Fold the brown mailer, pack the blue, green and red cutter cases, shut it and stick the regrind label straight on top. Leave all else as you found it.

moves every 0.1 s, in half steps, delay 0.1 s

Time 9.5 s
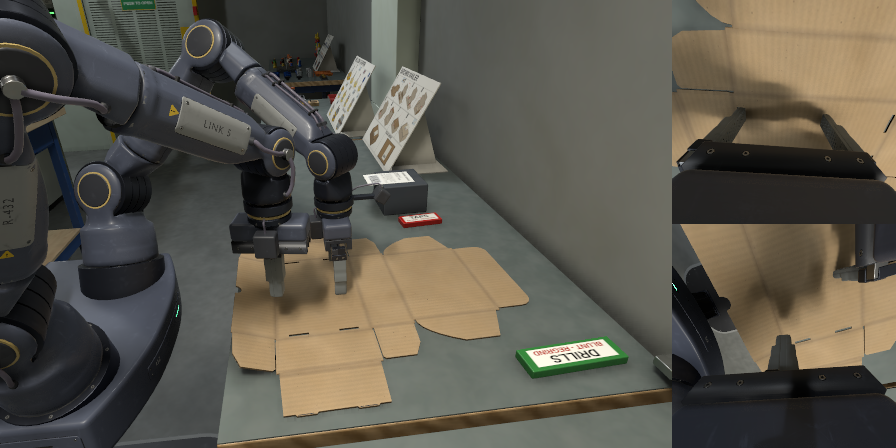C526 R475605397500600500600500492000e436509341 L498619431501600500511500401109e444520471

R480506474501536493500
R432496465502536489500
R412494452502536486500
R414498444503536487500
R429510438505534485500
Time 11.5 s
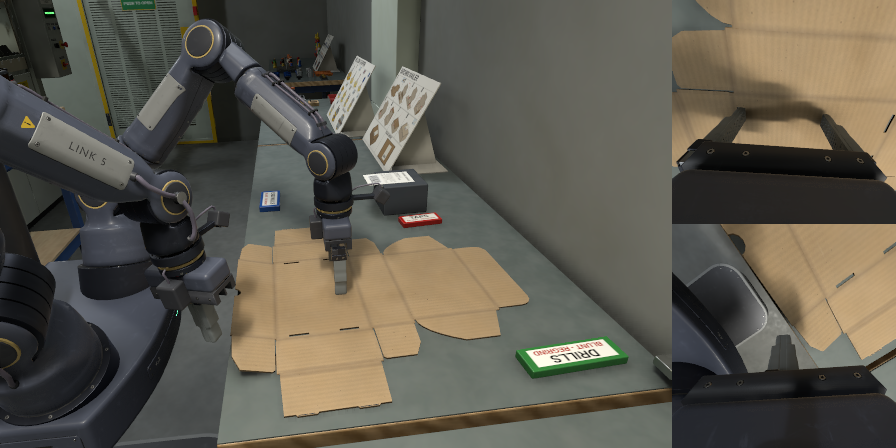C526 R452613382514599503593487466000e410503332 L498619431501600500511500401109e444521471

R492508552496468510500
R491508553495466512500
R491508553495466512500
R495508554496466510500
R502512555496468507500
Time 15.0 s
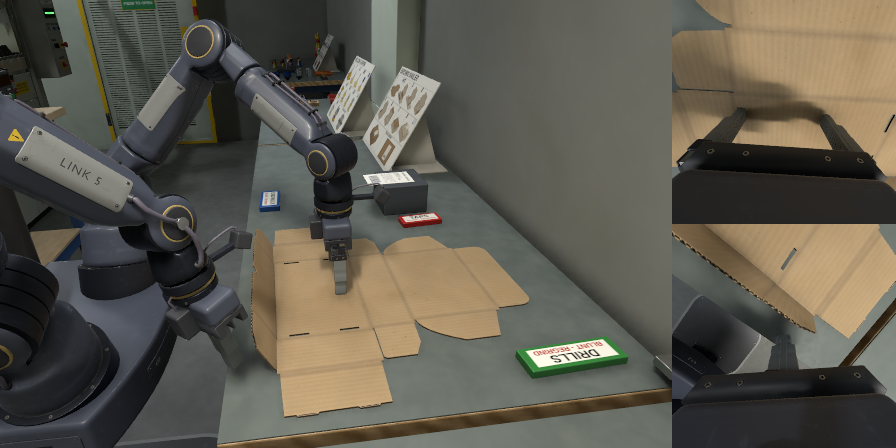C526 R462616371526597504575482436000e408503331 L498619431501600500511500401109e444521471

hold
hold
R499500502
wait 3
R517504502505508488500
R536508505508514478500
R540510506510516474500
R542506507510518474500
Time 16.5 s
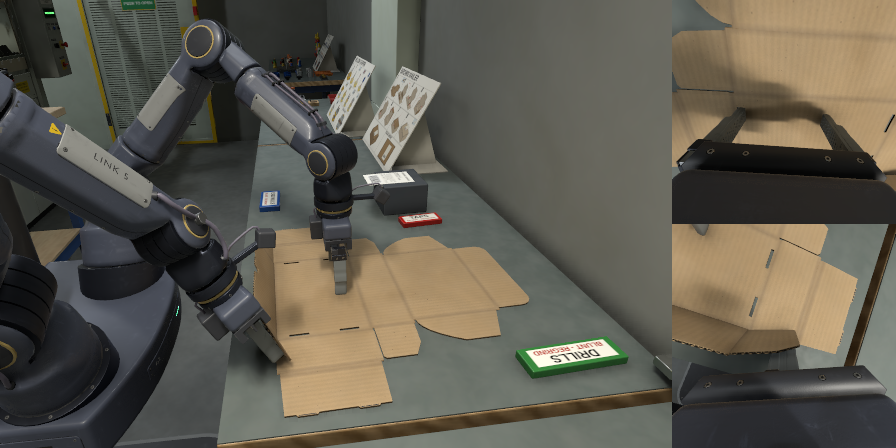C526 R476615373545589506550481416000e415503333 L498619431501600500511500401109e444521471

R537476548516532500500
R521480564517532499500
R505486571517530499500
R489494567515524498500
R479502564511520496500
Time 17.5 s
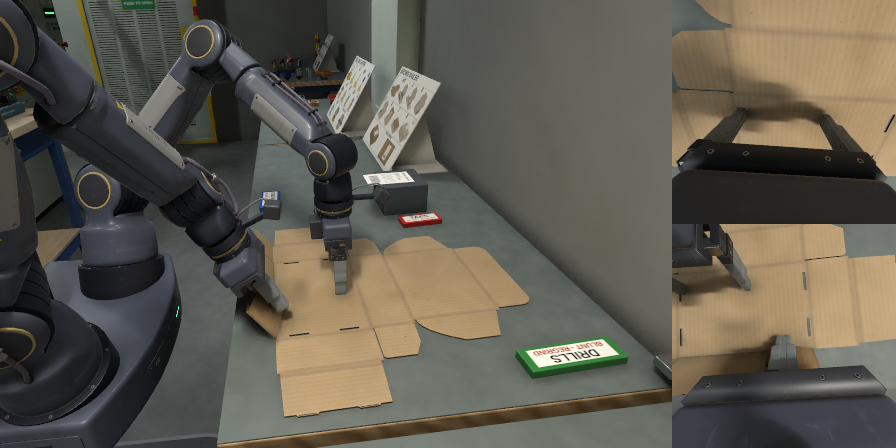C526 R476613398548587507514500401000e427504346 L498619431501600500511500401109e444521471

hold
hold
R500500500
R502500501497500503500
R511500499497500516500
R521500497495500530500
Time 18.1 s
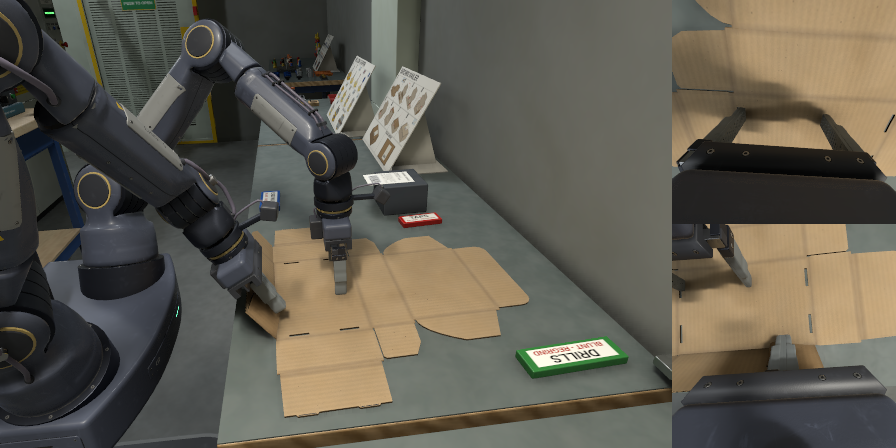C526 R475613399548587507515500401000e427504346 L498619431501600500511500401109e444521471

R525500495496500539500
R527498497494500540500
R535496496496500539500
R551494494495500536500
R573492484497500524500e560538492
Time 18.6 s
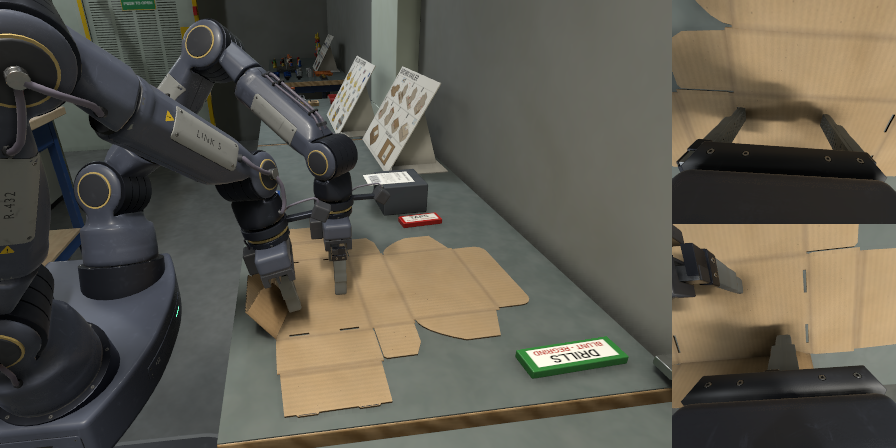C526 R482613398518598502514500401000e437509344 L498619431501600500511500401109e444521471

R590492472
R590496451
R582498433
R579498418
R572500420
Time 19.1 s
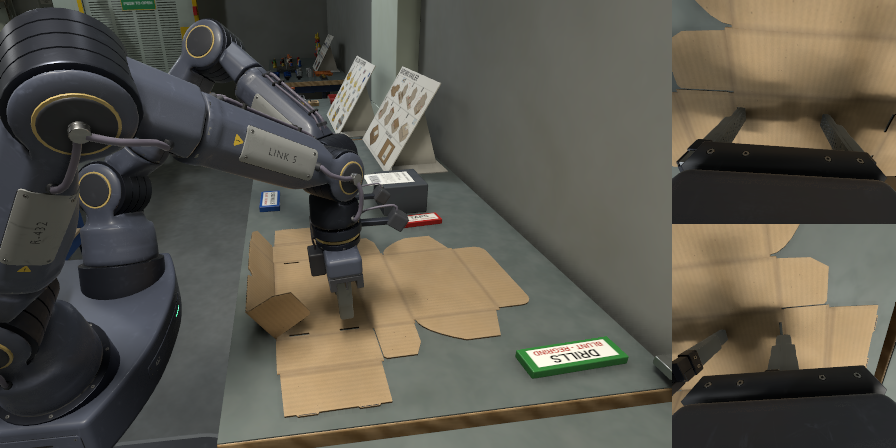C526 R502611390507600501514500401000e448517340 L498619431501600500511500401109e444520471

R566508427
R557520438
R532534467
R511544494
R498532514
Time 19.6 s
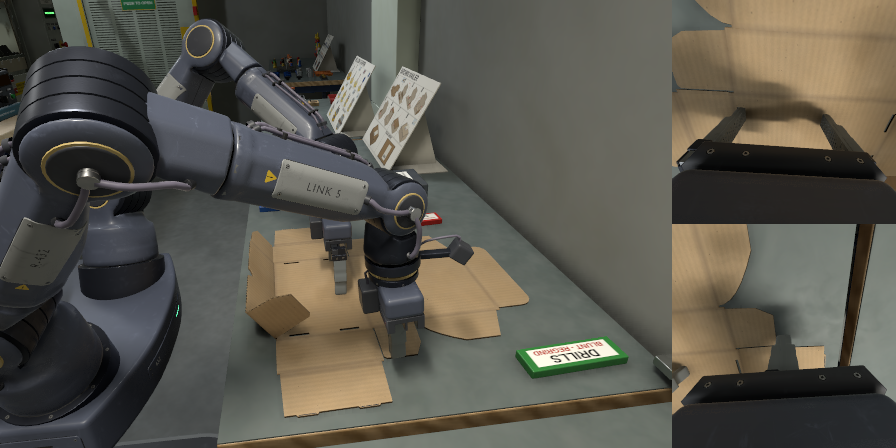C526 R519614371507600501514500401000e454524335 L498619431501600500511500401109e444520471

R497510521
R497490519
R495480515
R496466520
R495454524
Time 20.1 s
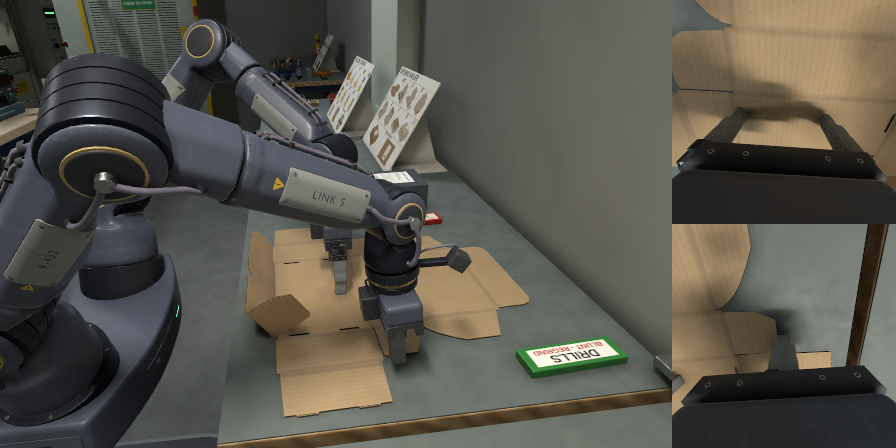C526 R520618373507600500514499401000e455524337 L498619431501600500511500401109e444520471

R494448534e489490504
R493452544
R491462556
R490474563503496500500
R489492570503484497500
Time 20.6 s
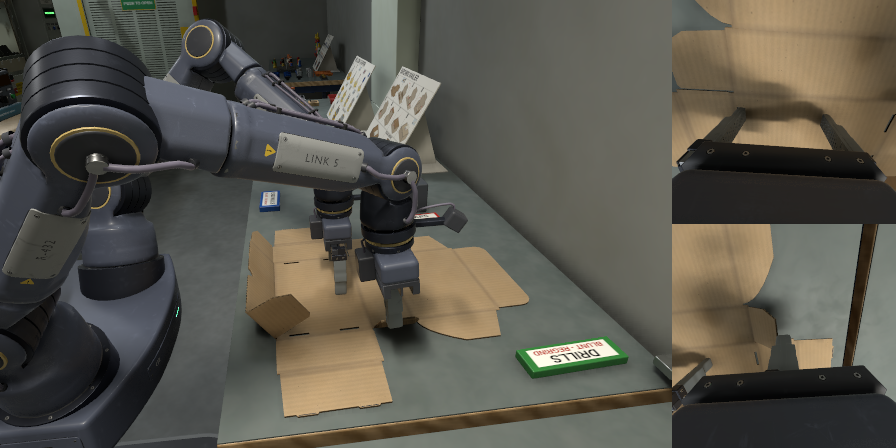C526 R519606379508600500514499401000e453521339 L498619431501600500511500401109e444521471

R490504563502472494500
R491508553504470493500
R493510539504476493500
R494510534504480493500
R494514534504480493500
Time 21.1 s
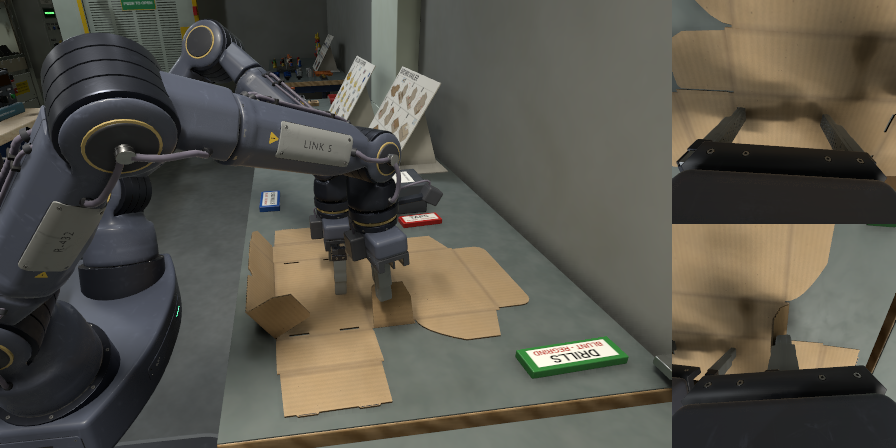C526 R516606394512599504533500406000e454521344 L498619431501600500511500401109e444521471

R494524537504474493500
R494536540504466493500
R494538532504462493500
R496534520504462495500
R498522509501462498500
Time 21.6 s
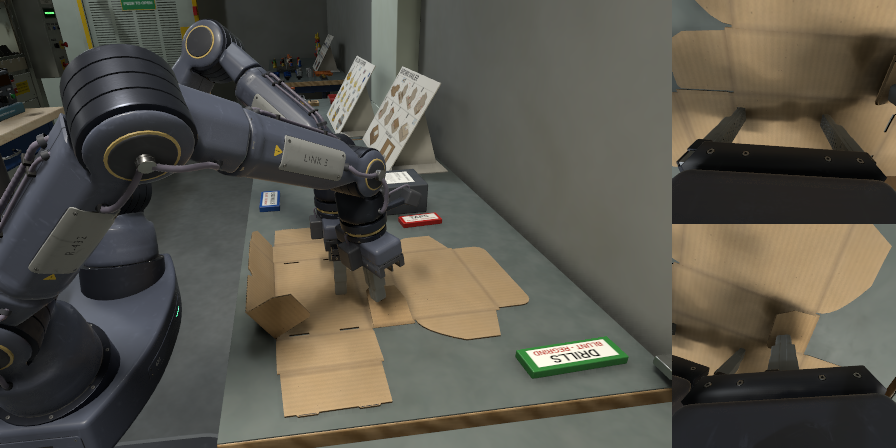C526 R515613403516598511557500418000e457524345 L498619431501600500511500401109e444521471

R499512504500466500500
R500504500500478500500
hold
hold
hold
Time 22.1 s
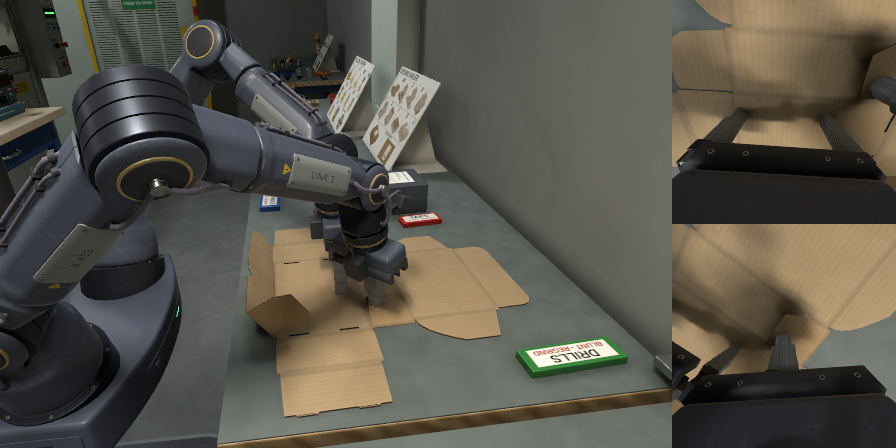C526 R515617405514598516575500434000e459527342 L498619431501600500511500401109e444521471

hold
hold
R498502499
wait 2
R482486493496486502500
R467474490493470505510e490494481 L492526503500502503460
R458470493492464506500 L493494515500498500460
R459476496490464505526 L488462532498494499460
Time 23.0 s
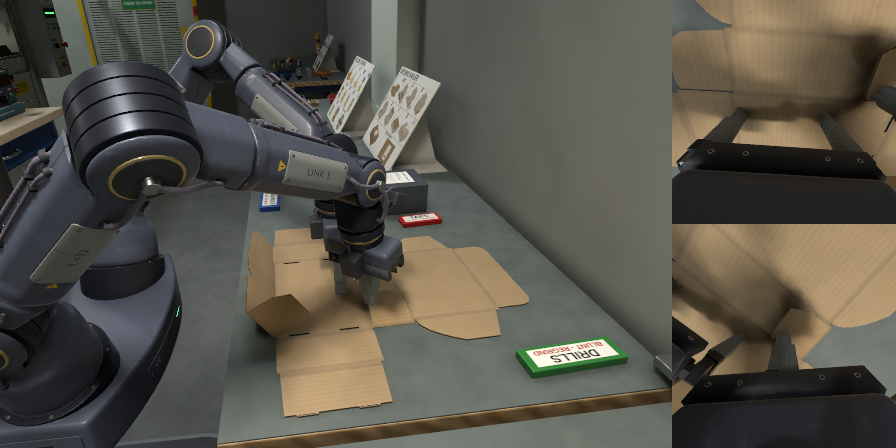C526 R512614403511598515581500441000e458526340 L498619431501600500511500401109e444521471

R456480502492464503500 L476454561500494494500
R454484505492464503525 L456470584501496490460
R456492504492464503500 L447490592502498489460
R461498506492464503521 L443494590502500489460
R466504505492464501500 L436498585502500491460
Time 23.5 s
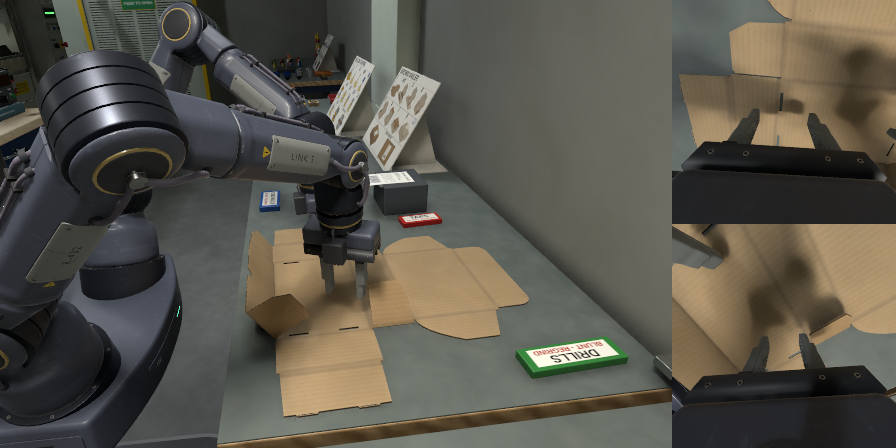C526 R501610403503600509596499471043e455524339 L490612447507600501514500401069e429512481

R472510505492464501523 L433498580501500493460
R475514505492464501500 L426500576501500493460
R476518506493464502515 L418502567502500491461
R482522506494470500500 L406504541502500491500
R486526504496478499500 L401506510501500493500
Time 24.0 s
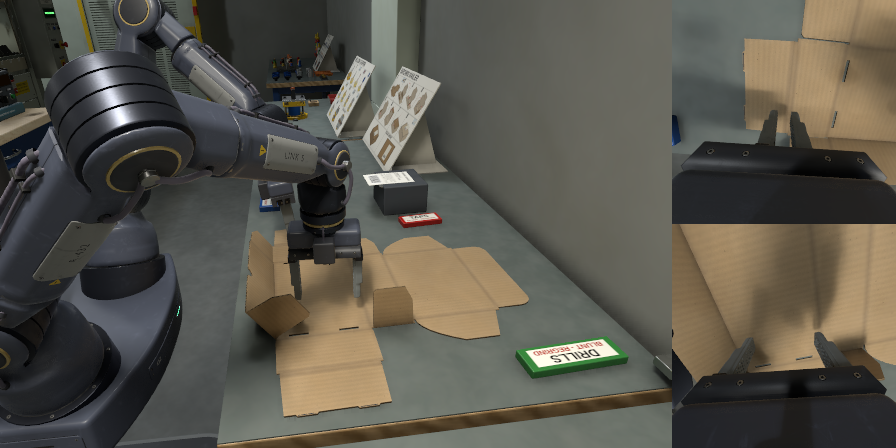C526 R494612405500600502600500504090e457524341 L472612468515599502514500401011e406505488

R492530501497488500500 L401510486502500494500
R496530499e517518502 L410512467502500494500
R498530499 L444514436502500491500
R500526500 L486516419501500487500
R500524500 L519514442503500481500
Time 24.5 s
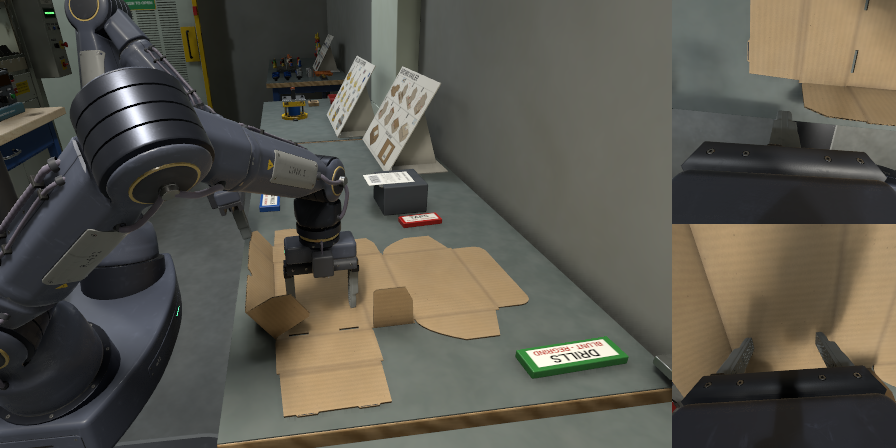C526 R492619405500600500599500515090e460528342 L450615463522597504514500401000e388502487

R498526499 L538510480504500474500
L546508505502500470500
L546506508502500470500
L539496507
L539486507501500493500
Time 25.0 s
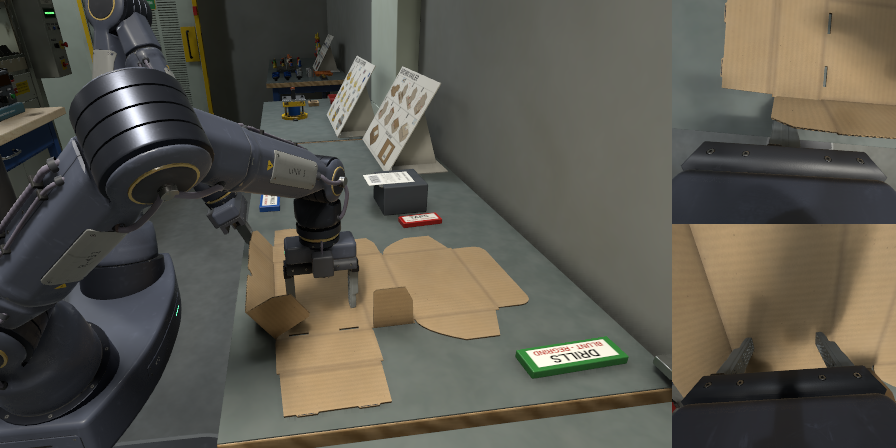C526 R492619405500600500599500515090e460528342 L457617456541591506514500401000e399503486

L544478504
L551476496
L554476478
L550476461500500497500
L537480445
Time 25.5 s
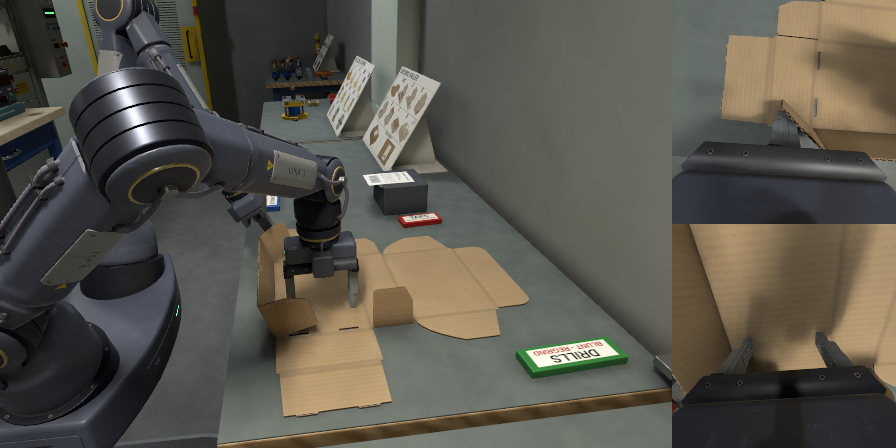C526 R492619405500600500599500515090e460528342 L470613455546589507514500401000e403503485

L523486437500500497500
L508494433501500496500
L495500435500500494500e538504475
L482512442e536506473
L474520454
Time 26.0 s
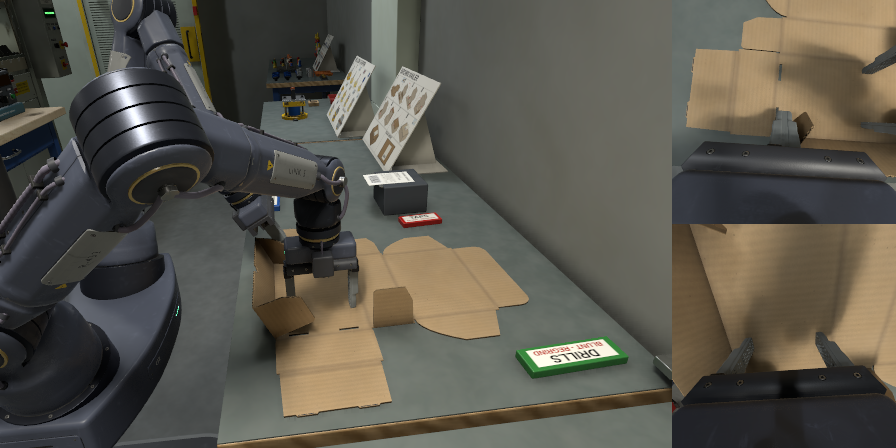C526 R492619405500600500599500515090e460528342 L475610439549587507514500401000e413504479

L475518468
L483512483
hold
hold
hold
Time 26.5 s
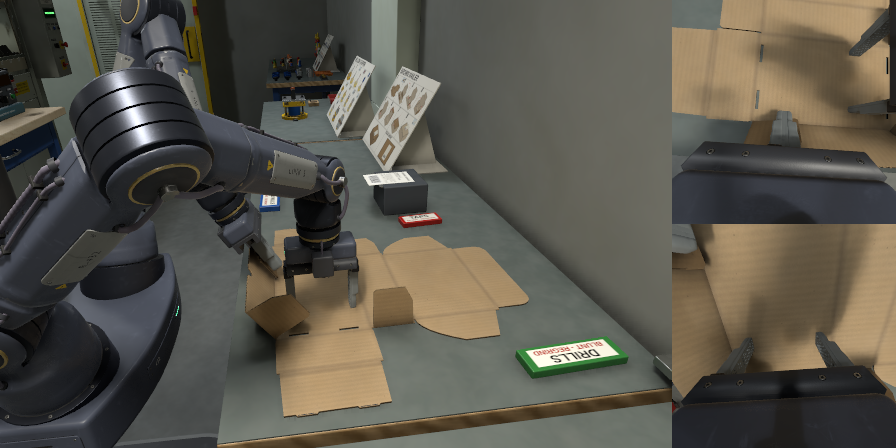C526 R492619405500600500599500515090e460528342 L470613432549587507514500401000e418505474

L507500504498500514500
L516500509496498529500
L521498510497500534500
L519498509495500536500
L521498510495500536500
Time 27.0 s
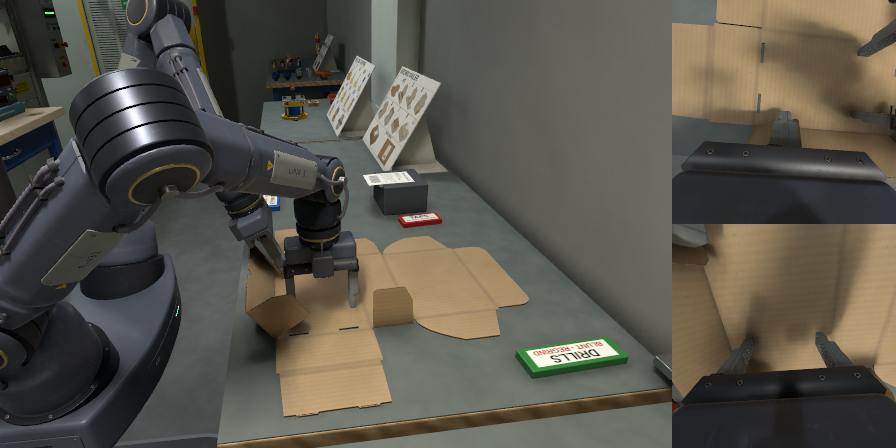C526 R492619405500600500599500515090e460528342 L473613433538593506515500401000e420506478

L529496512494500534500
L547494519495502527500
L565492532497502519500
L571494549499500510500
L571494564
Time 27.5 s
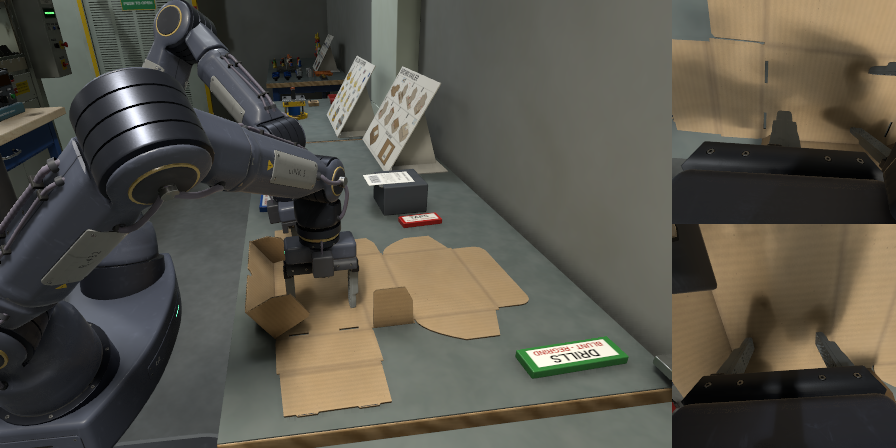C526 R492619405500600500599500515090e460528342 L483612438508600501514500401000e430513483

L559496578
L551498587
L545500589
L543502588e505522534
L538512575
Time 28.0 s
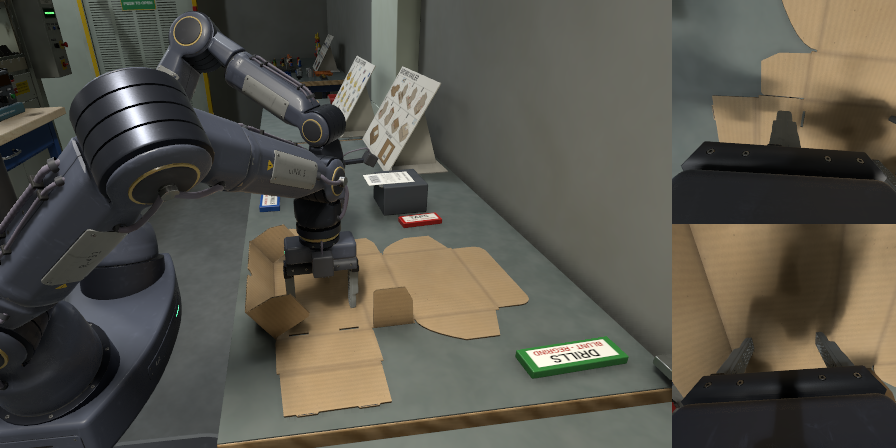C526 R492619405500600500599500515090e460528342 L498611456506600501514500401000e433518490

L531524559
L518536531
L506540505
L502528486
L500508479
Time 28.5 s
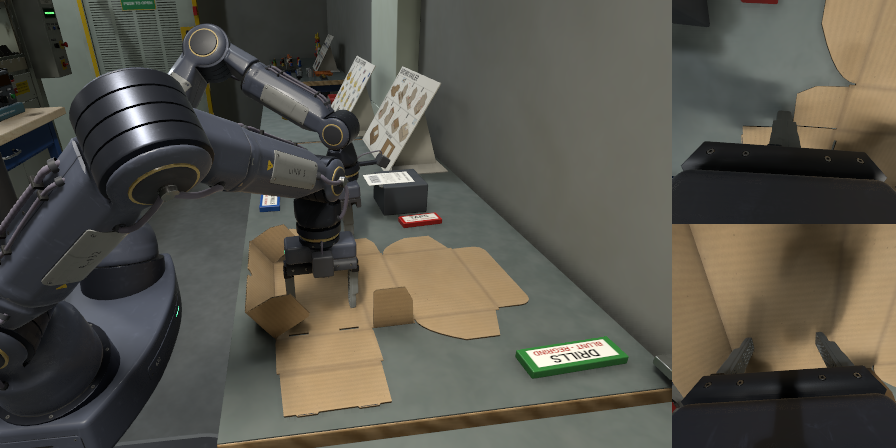C526 R492619405500600500599500515090e460528342 L505618471507600501514500401000e437523495

L500492482
L501482487
L502464483
L503452476
L503448466
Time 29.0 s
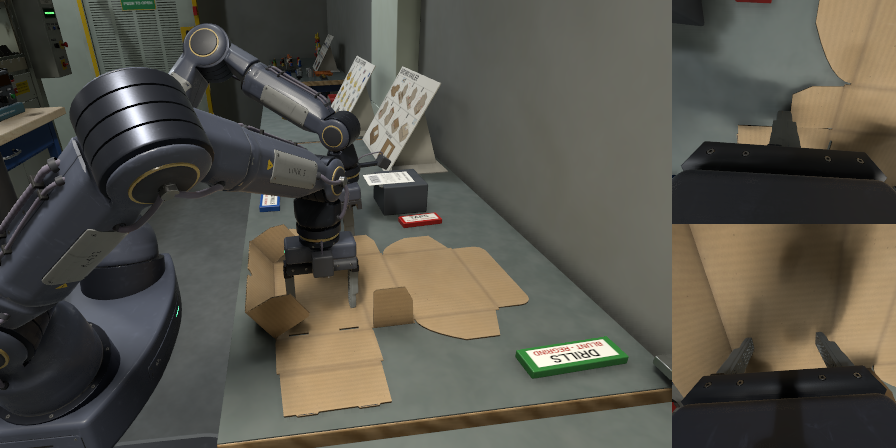C526 R492619405500600500599500515090e460528342 L505616469506600502515501401000e437522493

L504452456
L508462446
L507476437
L507494431498502496500
L508506436499500492500
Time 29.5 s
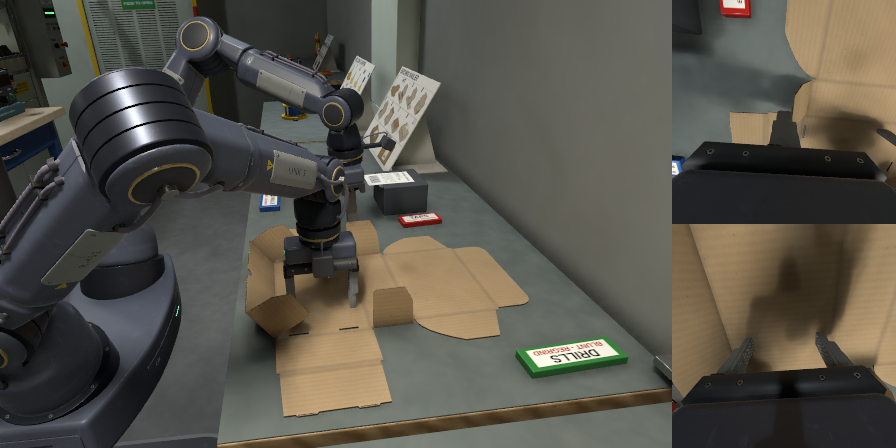C526 R492619405500600500599500515090e460528342 L507605459507600502514501401000e436520488

L508512436499500489500
L507520437501500487500e517504478
L506530444502500489500
L505536454501500490500
L503536469499500492500
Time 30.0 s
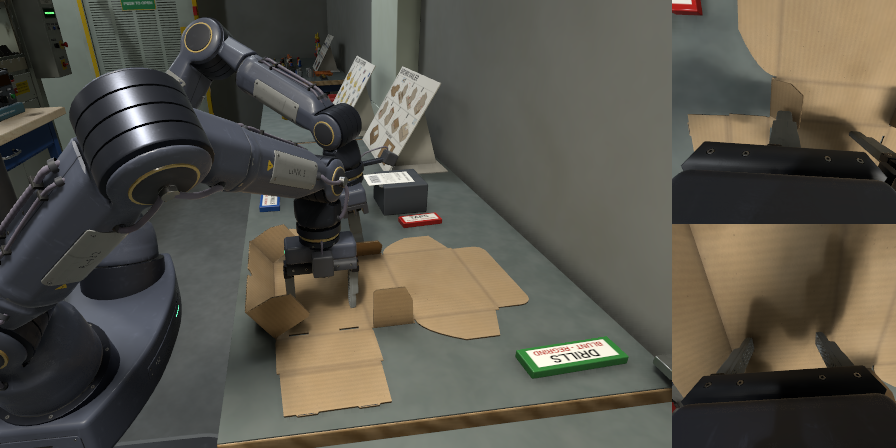C526 R492619405500600500599500515090e460528342 L509609443516599503514501401000e441520481

L501532480500500494500
L499524492500500497500
L498514496
hold
hold
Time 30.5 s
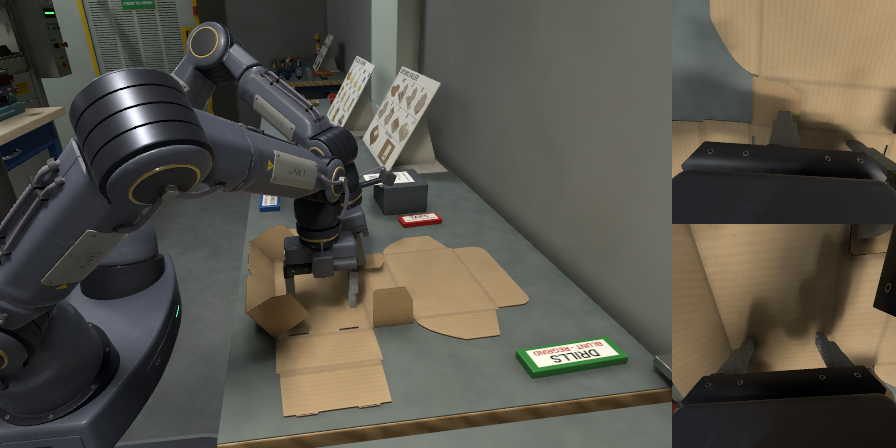C526 R492619405500600500599500515090e460528342 L510617438520598503514500401000e444522478

L527482515501500496500
L556464530501500490500
L575462542502500486500
L572476542502500489500
L545490549502500491500
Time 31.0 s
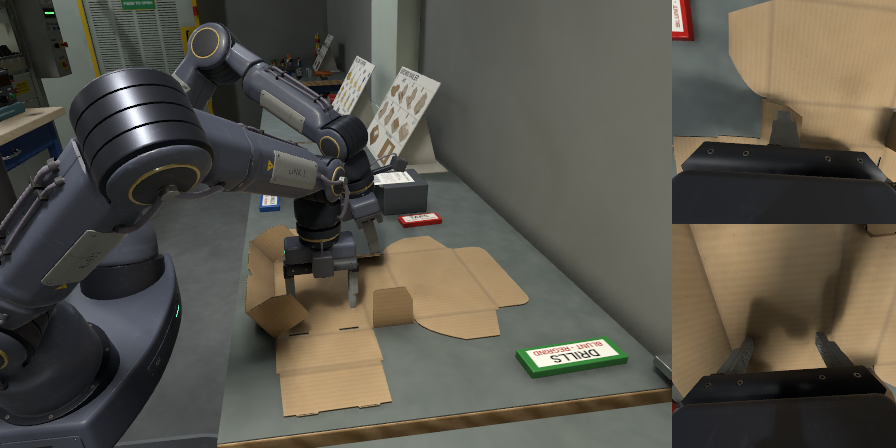C526 R492619405500600500599500515090e460528342 L520611443526596504514500401000e444523479

L512496556
L478484537
L458470509
L450460494
L444462491500500500500
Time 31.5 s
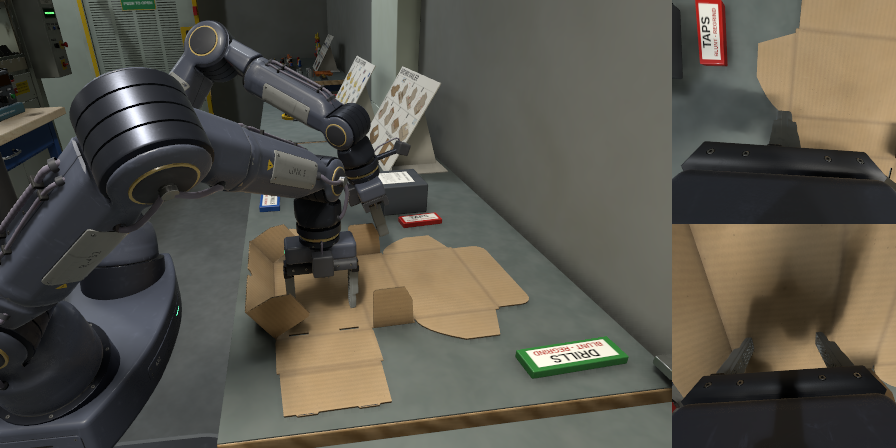C526 R492619405500600500599500515090e460528342 L521607452530595505514500401000e440520483

L440472490500500500500e453472512
L434480490500500500500
L428492491501500498500
L430502489501500498500
L434514490
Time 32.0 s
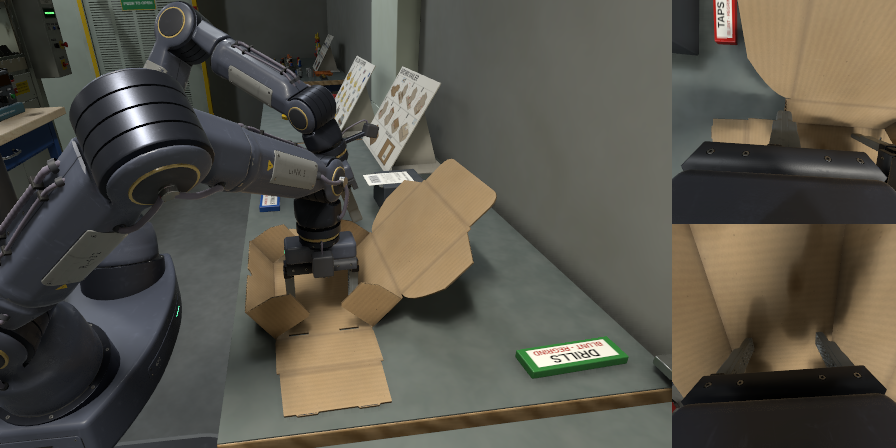C526 R492619405500600500599500515090e460528342 L507599450534594505514500401000e427512485

L447522494
L461524496
R497518500500500500497 L476522497
R493486496
R487448494500498500494 L497512500
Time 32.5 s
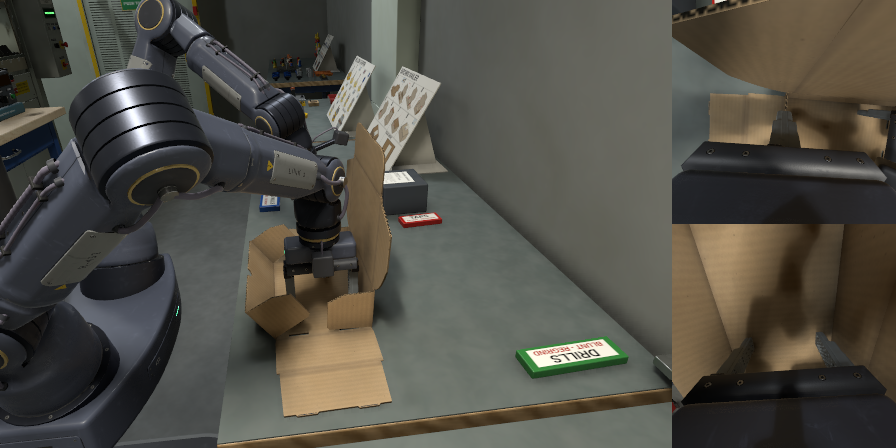C526 R492619405500600500599500515090e460528342 L495602448534594505514500401000e420509485

R484414494501496498500
R481404489 L499510502500500500500
R480420472500498500500
R480438450500498500500
R478466428
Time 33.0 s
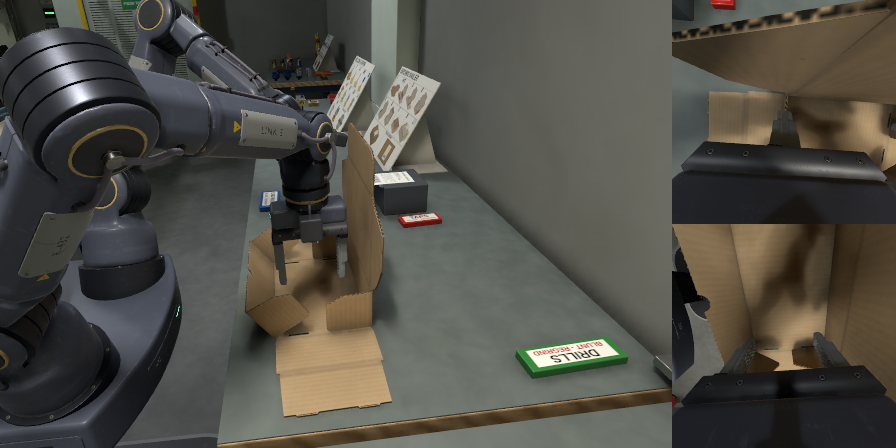C526 R488600402501600500599499517084e449519337 L495602448534594505514500401000e419509485

R476490421e447482451
R485514447
R499528480
R508524499
R517510504
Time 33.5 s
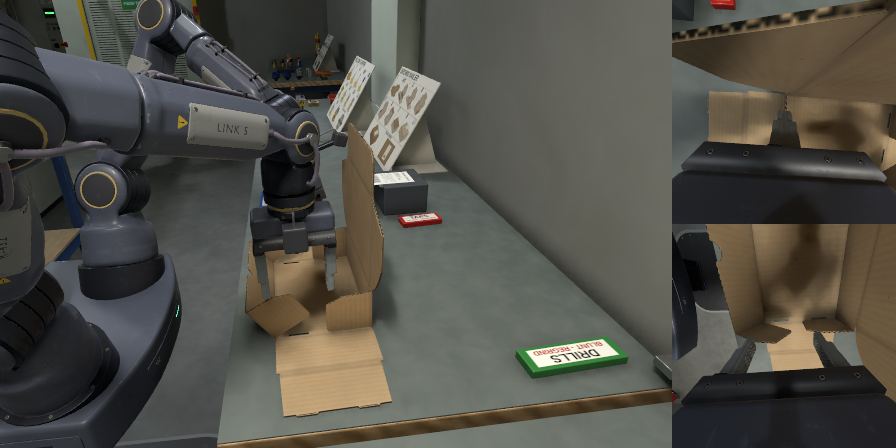C526 R484599387501600500598499518084e440515328 L495602448534594505514500401000e420508485

R530512505
R539518507
R534522506 L502508501
R524524505498500499493
R513526503
